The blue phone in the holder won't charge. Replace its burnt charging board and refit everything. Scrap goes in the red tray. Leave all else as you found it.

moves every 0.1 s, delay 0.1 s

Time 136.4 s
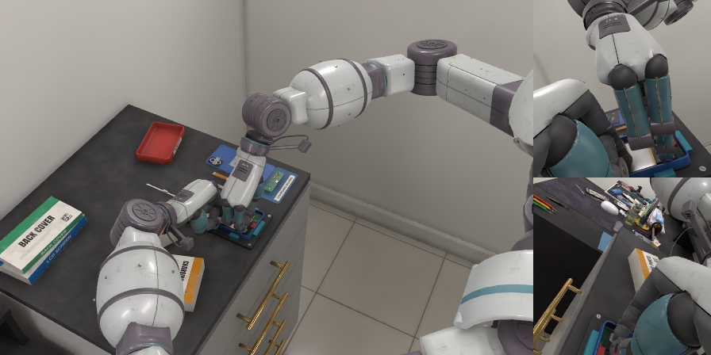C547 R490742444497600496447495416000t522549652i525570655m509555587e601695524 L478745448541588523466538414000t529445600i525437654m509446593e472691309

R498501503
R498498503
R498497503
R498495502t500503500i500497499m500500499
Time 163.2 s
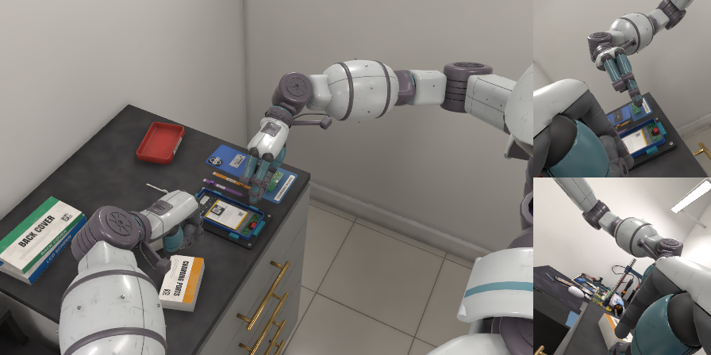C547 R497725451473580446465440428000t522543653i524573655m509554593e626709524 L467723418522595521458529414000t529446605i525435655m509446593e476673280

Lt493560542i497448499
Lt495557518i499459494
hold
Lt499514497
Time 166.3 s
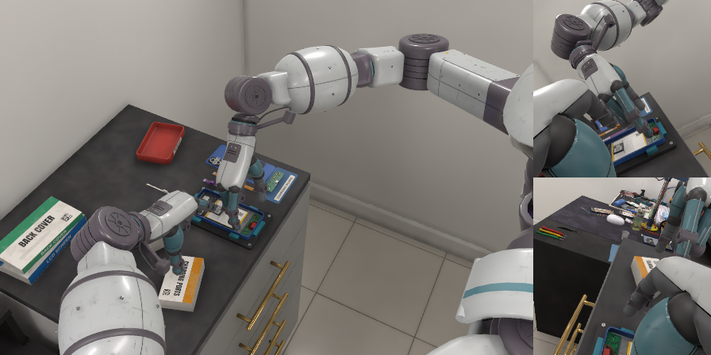C547 R493734447521597485446499416046t522514651i521607655m509554593e595691524 L467723418522595521458529414085t521514652i522371653m509446593e475673280

Rt502507485i502490485
Rt501507491i503491485
Rt500508497i502491491
Rt500510499i502491496
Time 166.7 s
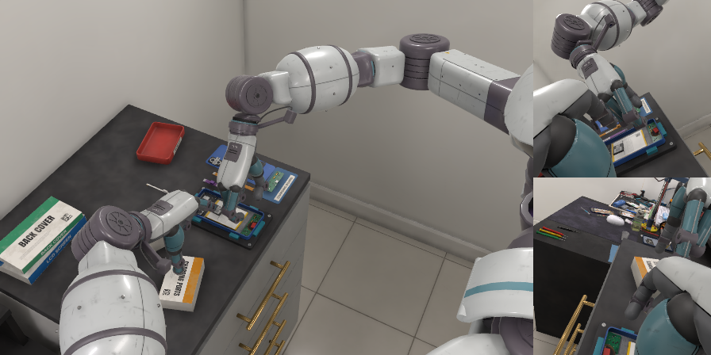C547 R493733447520597485446498416026t524526634i525591636m509554593e595691524 L467723418522595521458529414085t521514652i522371653m509446593e475673280

R500500500t500508499i501490499
Rt500504499i501489500
Rt500503500i500495500
Rt500505500i500495500
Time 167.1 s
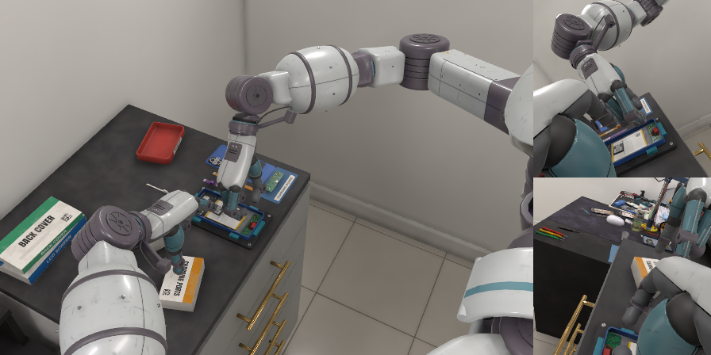C547 R493733447520597485446498416012t524534633i526579635m509554593e595691524 L467723418522595521458529414085t521514652i522371653m509446593e475673280

Rt500497500i500498500
Rt501500498i501494498m500500498
Rt500499500i500499500m500500501
Rt500503500m500500501
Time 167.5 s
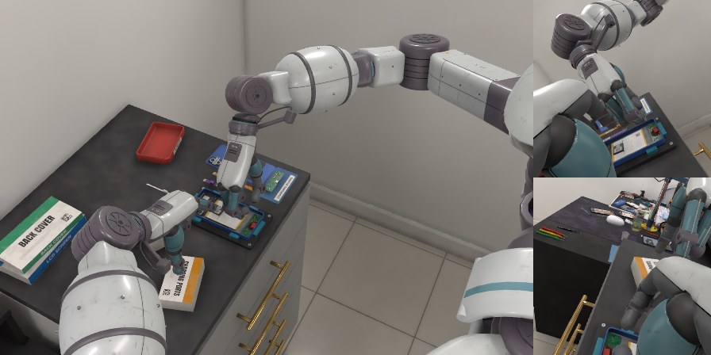C547 R493733447520597485446498416010t524535632i527575634m509554592e595691524 L467723418522595521458529414085t521514652i522371653m509446593e475673280

Rt500504501
Rt500501500i500499500
Rt500505498i501495498m500500497
Rt500502500i500501500m499500500
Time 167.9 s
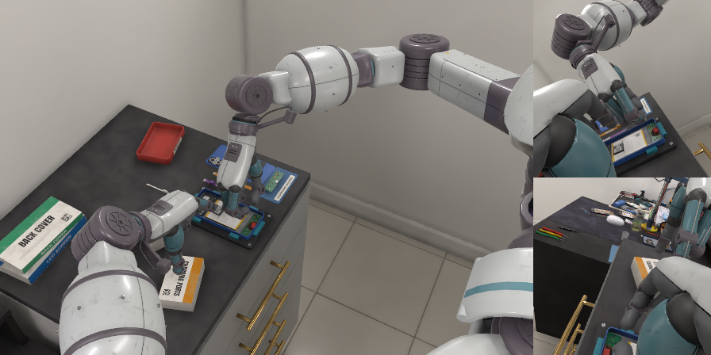C547 R493733447520597485446498416006t524538633i527575635m509554592e595691524 L467723418522595521458529414085t521514652i522371653m509446593e475673280

Rm500500501
hold
hold
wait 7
R499509501
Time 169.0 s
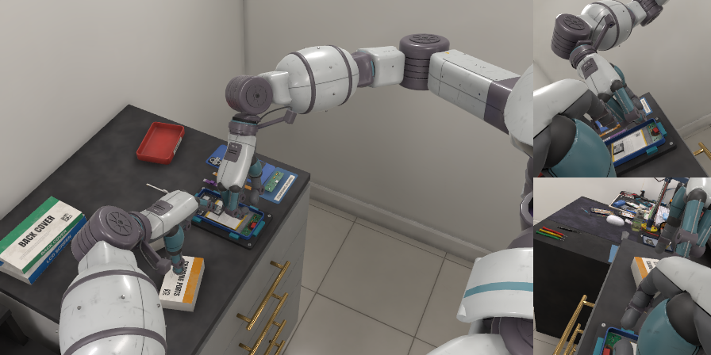C547 R493733447520597485446498416006t524540633i526577635m509554593e595691524 L467723418522595521458529414085t521514652i522371653m509446593e475673280

R498519502
R497523501
R497520501
R498512501
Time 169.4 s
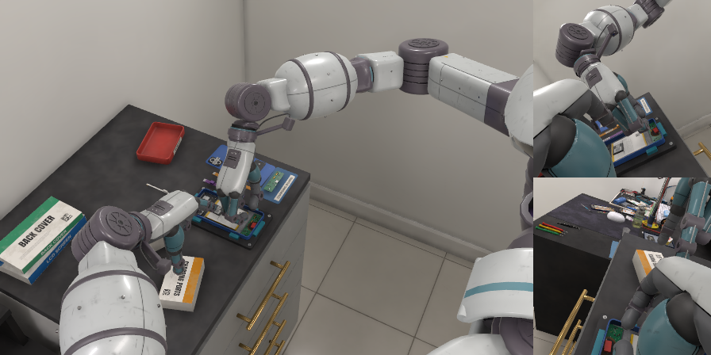C547 R492741447521597485446498416006t524540633i526577635m509554593e595695523 L467723418522595521458529414085t521514652i522371653m509446593e475673280

L500500500
hold
hold
hold
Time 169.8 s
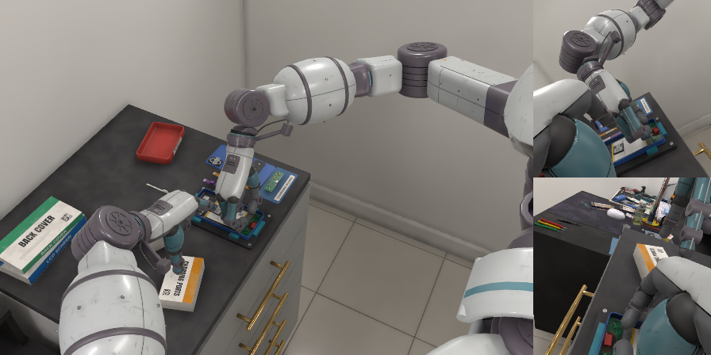C547 R492743448520597485446498416006t524540633i526577635m509554593e595695523 L467723418522595521458529414085t521514652i522371653m509446593e475673280

hold
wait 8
R505505497500498500500
R508509494499496500500
R507509495
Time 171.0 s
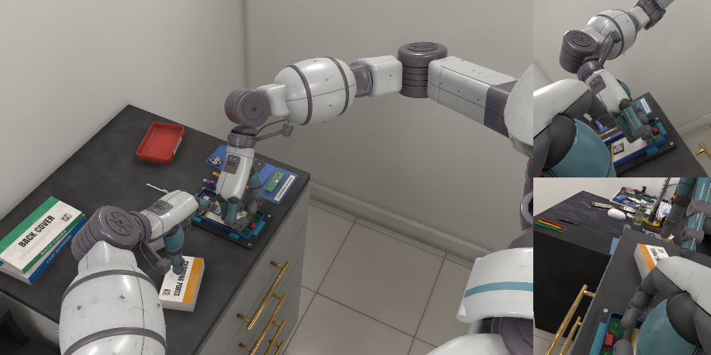C547 R493744447521597485448498415006t524540633i526577635m509554593e596697522 L467723418522595521458529414085t521514652i522371653m509446593e475674280

R502505498
R500505500e500498500
R500505500
hold
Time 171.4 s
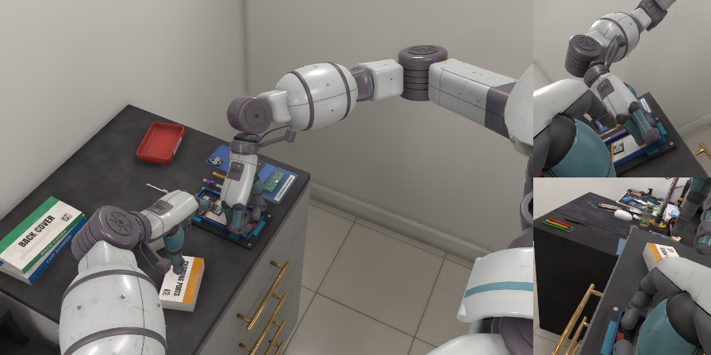C547 R494747446521597485449498414005t525540633i526577635m509554593e596696522 L467723418522595521458529414085t521514652i522371653m509446593e476673280

hold
R500503500
hold
Rt499499500
hold
Ri500499500
Rt499500501
hold
Rt499503500i500497500
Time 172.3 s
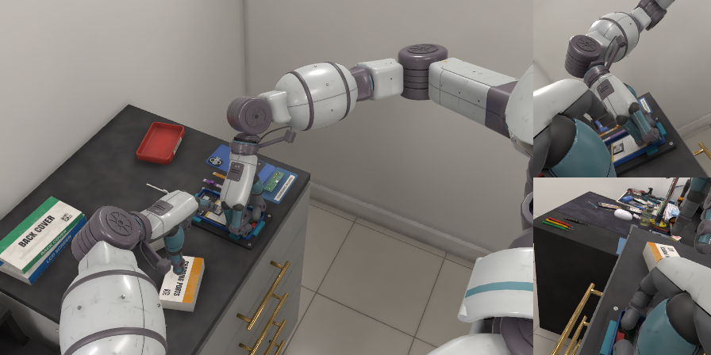C547 R494747446521597485449498414005t524540633i526577635m509554593e596697522 L467723418522595521458529414085t521514652i522371653m509446593e476673280

Rt500505500i501495500
hold
Rt500504500i501495500
Ri500495500
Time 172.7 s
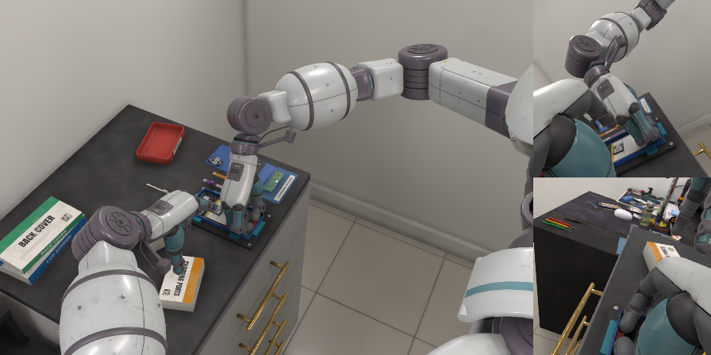C547 R494747446521597485449498414000t525543633i527572636m509554593e596696522 L467723418522595521458529414085t521514652i522371653m509446593e476673280

Rt500500499i500499499
Rt500502498i500497498m500500497
Rt500503498m500499496
hold
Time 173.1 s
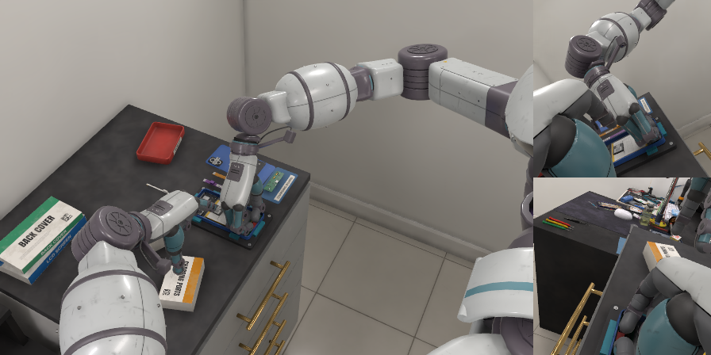C547 R494747446521597485449498414000t525543633i527571635m509554591e596697522 L467723418522595521458529414085t521514652i522371653m509446593e476673280

Rt500504499i501496498m500500496
Rm500500496
Rm500500496
Rm500500496
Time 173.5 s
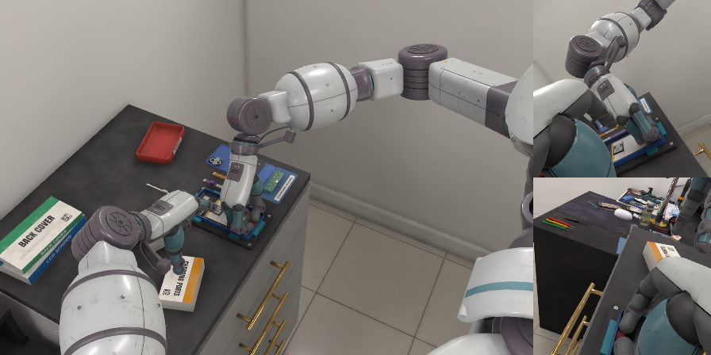C547 R494747446521597485449498414000t525543633i527571635m509554586e596697522 L467723418522595521458529414085t521514652i522371653m509446593e476673280

hold
Rm500500496
hold
Rm500501497
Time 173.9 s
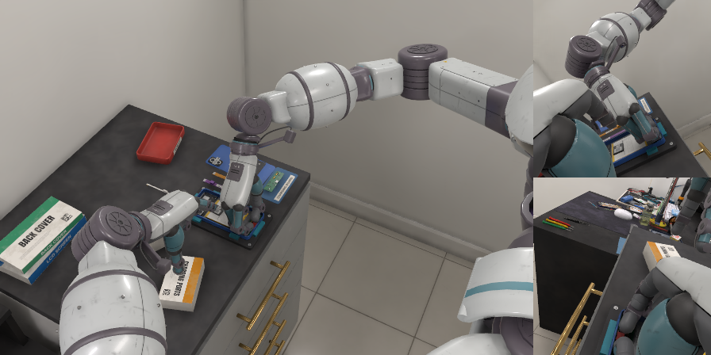C547 R494747446521597485449498414000t525543633i527571635m509554581e596697522 L467723418522595521458529414085t521514652i522371653m509446593e476673280

R501501500
R501498500
R500494500t500504498m500501499
R500491500t500503499i500497499
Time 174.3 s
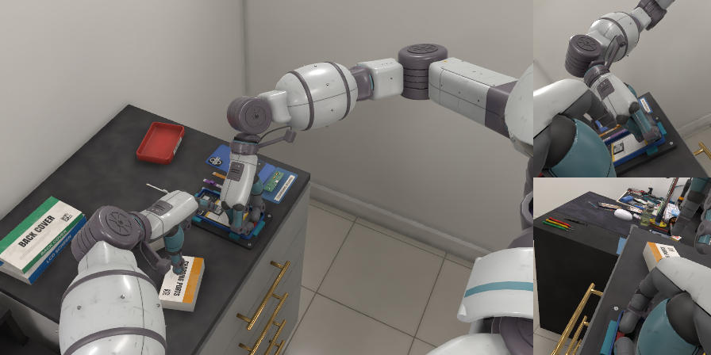C547 R494746446521597485449498414000t524543633i527571635m509555580e596696522 L467723418522595521458529414085t521514652i522371653m509446593e476673280

R500492500t500502499i500498499m500500502
Rm500499504
Rm500499504
Rm500500503
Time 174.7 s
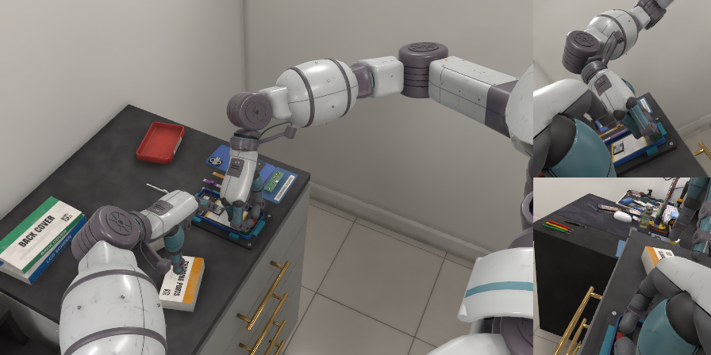C547 R495744446521597485449498414000t524543633i527571636m509555582e596695523 L467723418522595521458529414085t521514652i522371653m509446593e476673280

hold
hold
hold
hold
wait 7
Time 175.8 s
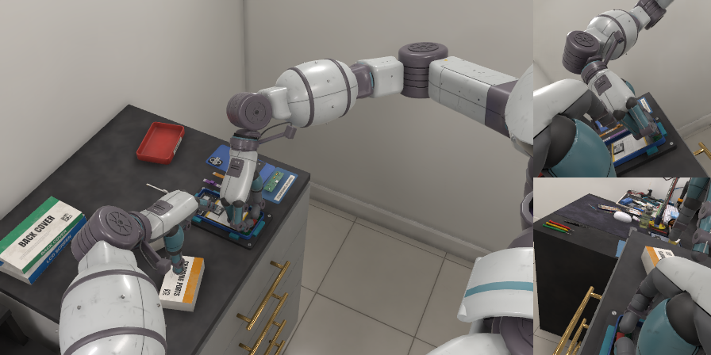C547 R494744446521597485449498414000t524543633i527571636m509555584e596696523 L467723418522595521458529414085t521514652i522371653m509446593e476673280

hold
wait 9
R491500505
R482499511501501500500
R476499513501502500500
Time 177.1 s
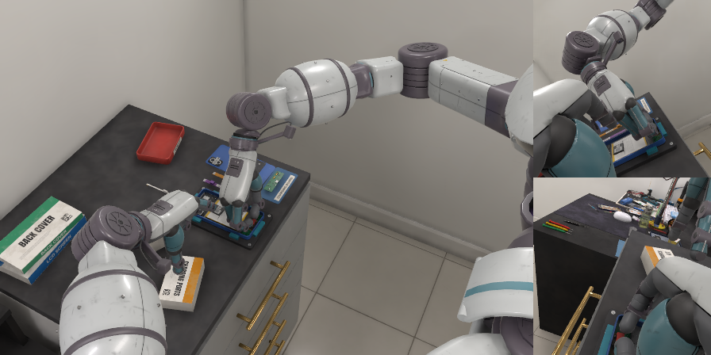C547 R493744447521597485449498414000t524543633i527571636m509555584e595696522 L467723418522595521458529414085t521514652i522371653m509446593e476673280

R475500513
R477501512500501500500e484496495
R481501510500501500500e487496496
R489502507501501500500t501503499i501497499
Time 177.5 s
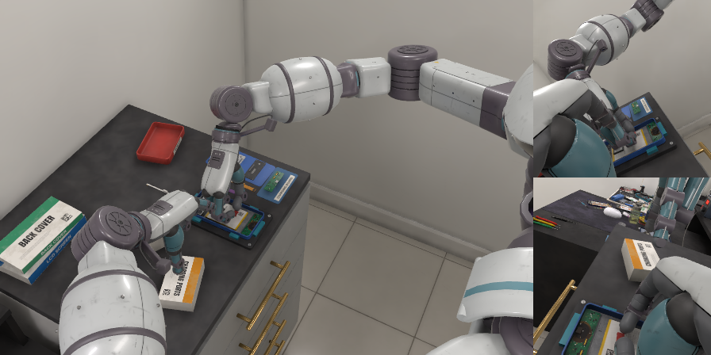C547 R482744453521597485447498415000t524543633i527571636m509555584e587695519 L467723418522595521458529414085t521514652i522371653m509446593e475674280

R496504502m500500499
R500506500t501502499
R500506500i500498499m500499500
Rm500499501
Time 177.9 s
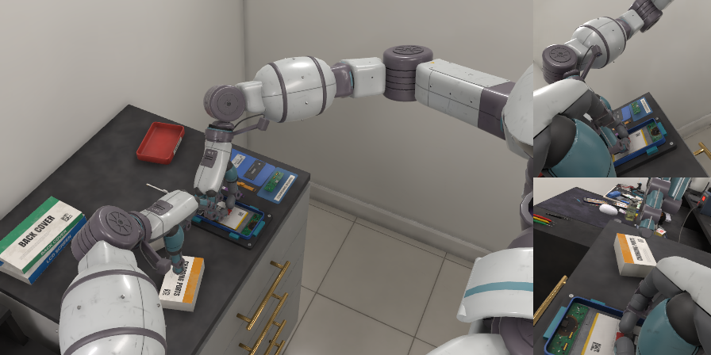C547 R480745454521597485446499416000t525543633i528571636m509555583e586695519 L467723418522595521458529414085t521514652i522371653m509446593e475673280

hold
hold
hold
hold
hold
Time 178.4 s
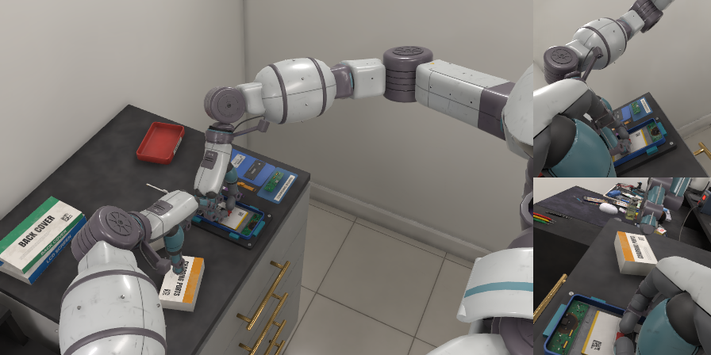C547 R480746454521597485446499416000t525543633i527571636m509554584e586695518 L467723418522595521458529414085t521514652i522371653m509446593e475673280

hold
Rt500501499i500499499
Rt501500500i500499500
Rt500499500i500501500
hold
Rt500498500i500502500
Rt499497500i499505500m500500504
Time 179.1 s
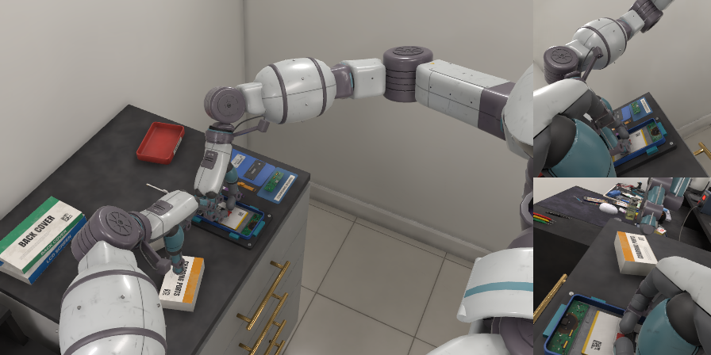C547 R480746454521597485446499416000t525542633i527572636m509554584e586695518 L467723418522595521458529414085t521514652i522371653m509446593e475673280

Rt499498500m500500506
Rm500500506
Rm500500504
Rm500500503
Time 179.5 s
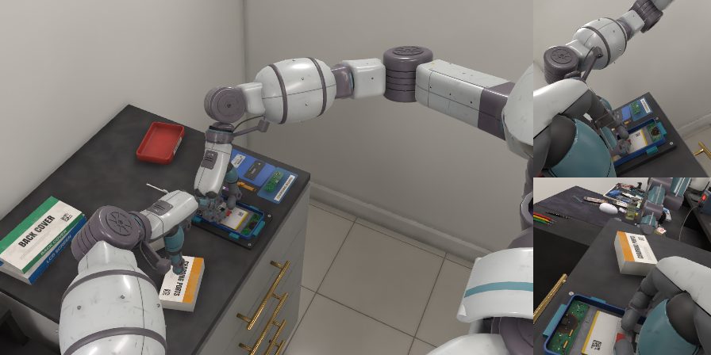C547 R480746454521597485446499416005t524540633i526577636m509554591e586695518 L467723418522595521458529414085t521514652i522371653m509446593e475673280

hold
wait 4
R500497500
R499494501
R495492503
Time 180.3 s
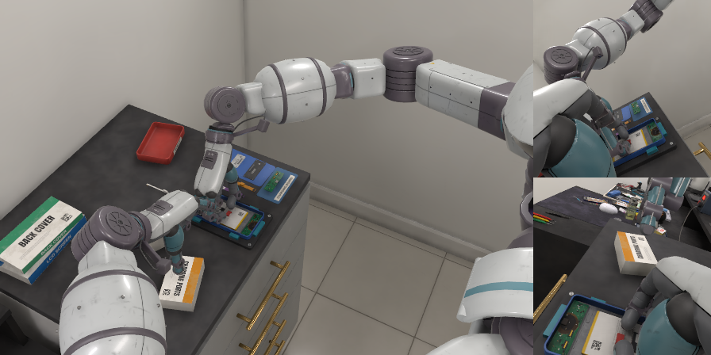C547 R480745454521597485446499416005t524540633i526577636m509554593e586695519 L467723418522595521458529414085t521514652i522371653m509446593e475673280

R492492504
R494495503
hold
hold
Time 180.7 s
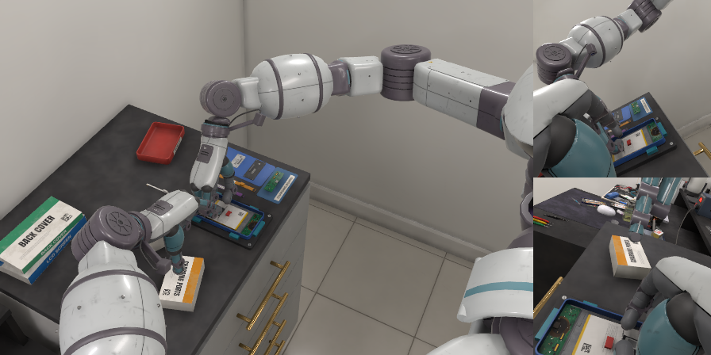C547 R477743455521597485446499416005t524540633i526577636m509554593e584694518 L467723418522595521458529414085t521514652i522371653m509446593e475673280

hold
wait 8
R500499500
R500491500
R500483500
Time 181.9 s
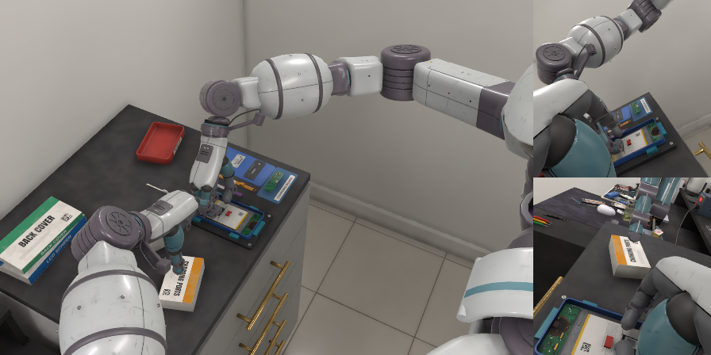C547 R477742455521597485446499416005t524540633i526577636m509554593e584694518 L467723418522595521458529414085t521514652i522371653m509446593e475674280

R500480500
R500483499
R500490499
R500497500
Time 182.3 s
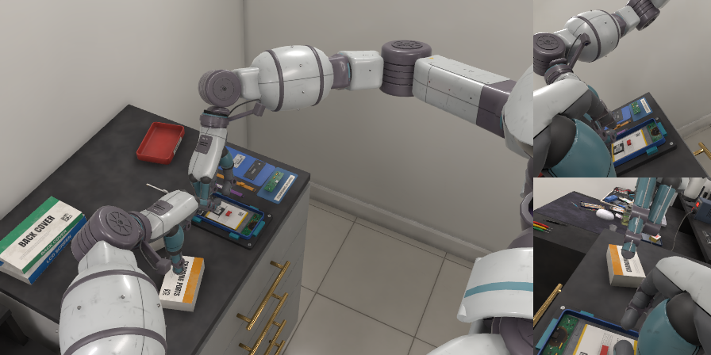C547 R477734455521597485446499416005t524540633i526577636m509554593e584691519 L467723418522595521458529414085t521514652i522371653m509446593e475673280

hold
hold
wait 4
Rt500499503i499503504
Rt501489512i497515514
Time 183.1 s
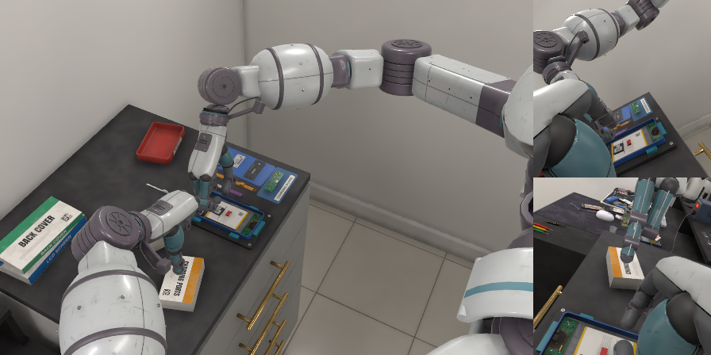C547 R477734455521597485446499416005t524540633i526577636m509554593e584691519 L467723418522595521458529414085t521514652i522371653m509446593e475673280

Rt501472519i495535518
Rt502455515i497541512
Rt498463507i499532503
Rt497475500
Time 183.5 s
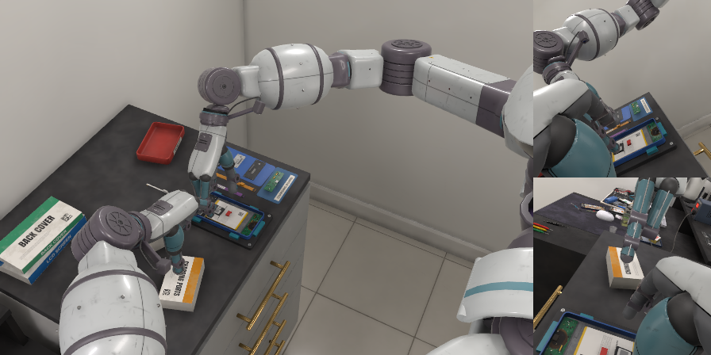C547 R477734455521597485446499416062t525504654i521617655m509554593e584691519 L467723418522595521458529414085t521514652i522371653m509446593e475673280

Rt496489498i500507498
Ri500503499
hold
Rt500499500
